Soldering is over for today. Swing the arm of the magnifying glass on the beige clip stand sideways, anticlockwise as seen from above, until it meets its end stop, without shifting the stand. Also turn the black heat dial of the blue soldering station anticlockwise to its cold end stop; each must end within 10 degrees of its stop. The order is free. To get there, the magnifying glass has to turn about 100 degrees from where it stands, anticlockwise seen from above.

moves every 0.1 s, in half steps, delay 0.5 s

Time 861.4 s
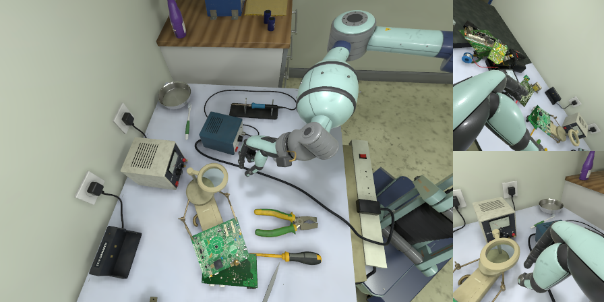C561 R500636309458586469444502583004t515533625i516560625m506544575r490541566e573592379 L585594205445529578573472562096t515512623i521394624m504394625r487393622e694625170

hold
R501498502
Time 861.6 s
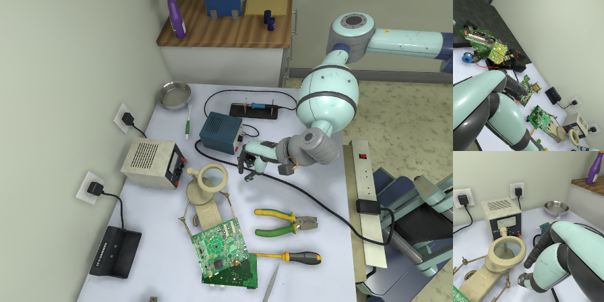C561 R499636306460586469440501580004t515533625i516560625m506544575r490541566e572591377 L585594205445529578573472562096t515512623i521394624m504394625r487393622e694625170

R496498498
R484498492
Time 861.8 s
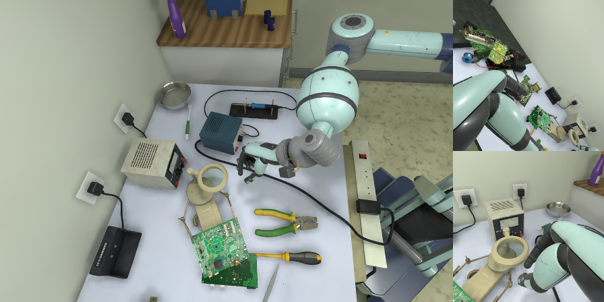C561 R499636305459586469440500580004t515533625i516560625m506544575r490541566e572592376 L585594205445529578573472562096t515512623i521394624m504394625r487393622e694625170

R469496480
R448496468
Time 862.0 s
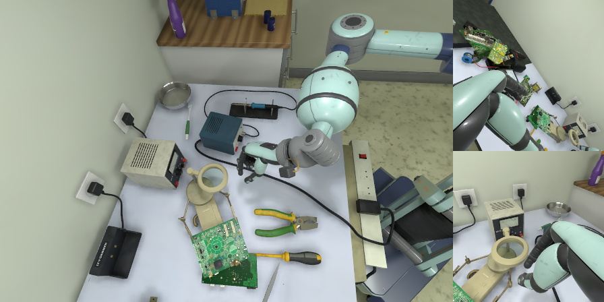C561 R499636306460586469440500580004t515533625i516560625m506544575r490541566e572592376 L585594205445529578573472562096t515512623i521394624m504394625r487393622e694625170

R433496462
R428496458
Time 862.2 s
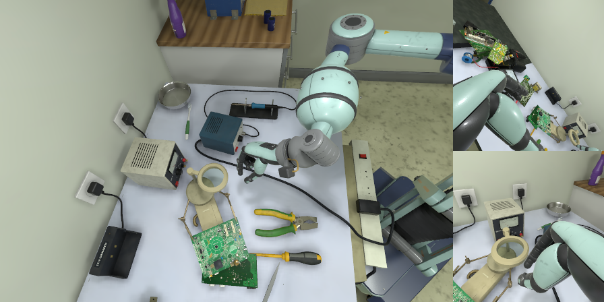C561 R499636306460586469440500580004t515533625i516560625m506544575r490541566e572592376 L585594205445529578573472562096t515512623i521394624m504394625r487393622e694625170

R432498460
R441506466
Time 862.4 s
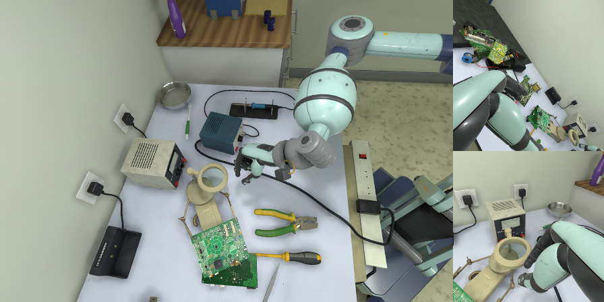C561 R496636304460586469440500580004t515533625i516560625m506544575r490541566e571592375 L585594205445529578573472562096t515512623i521394624m504394625r487393622e694625170

R455518475
R477536489
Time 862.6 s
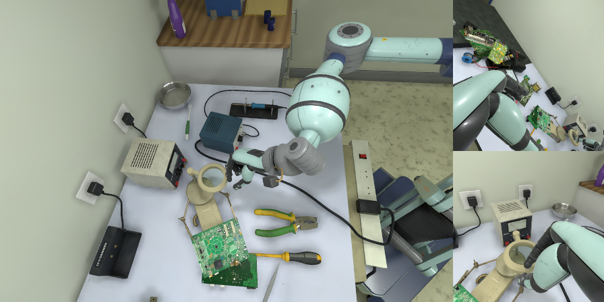C561 R490636300460586469440500580004t515533625i516560625m506544575r490541566e569592370 L585594205445529578573472562096t515512623i521394624m504394625r487393622e694625170

R494546499
R504548509
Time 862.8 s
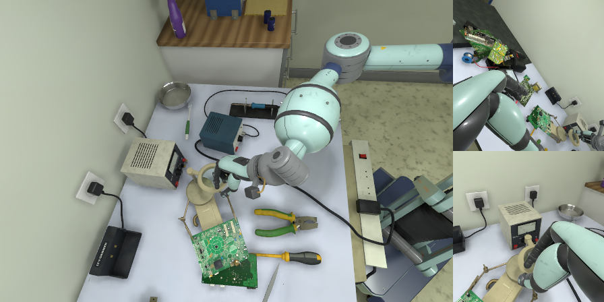C561 R481636295460587469440500580004t515533625i516560625m506544575r490541566e566593362 L585594205445529578573472562096t515512623i521394624m504394625r487393622e694625170

R515540521
R527520535
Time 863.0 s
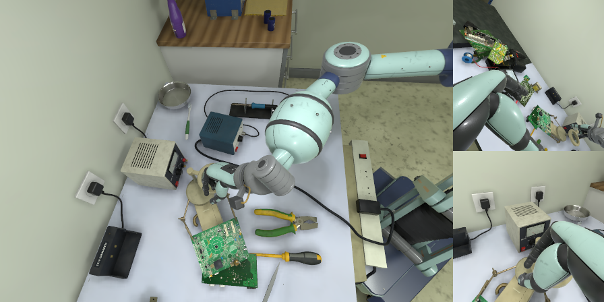C561 R475637292460586469440501580004t515533625i516560625m506544575r490541566e564594354 L585594205445529578573472562096t515512623i521394624m504394625r487393622e694625170

R535504546
R538498549
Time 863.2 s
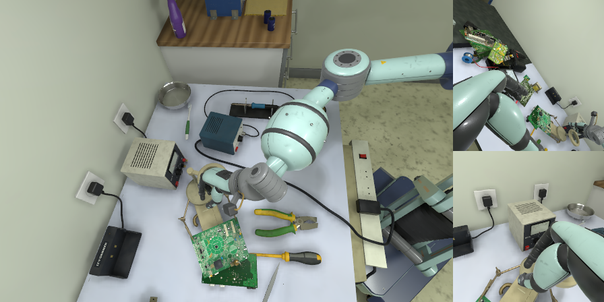C561 R473642291460587470440500580004t515533625i516560625m506544575r490541566e563595350 L585594205445529578573472562096t515512623i521394624m504394625r487393622e694625170

R534500552
R527500555
